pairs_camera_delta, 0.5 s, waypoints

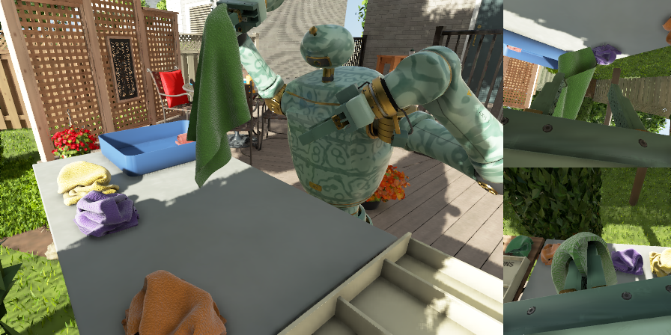R -80 -306 642, -59 68 -45, -79 -36 50, 3. L 118 -66 570, -74 37 55, -45 34 -83, 60. Base. Camera 1232, 1 -92 -39

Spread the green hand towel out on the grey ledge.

R: position x=+0 y=+0 z=+0 rotation rx=+0.0 ry=+0.1 rz=+0.1 grip=-3 | L: position x=+0 y=+0 z=+0 | base forward=+0 left=+0 turn_left=+0.0
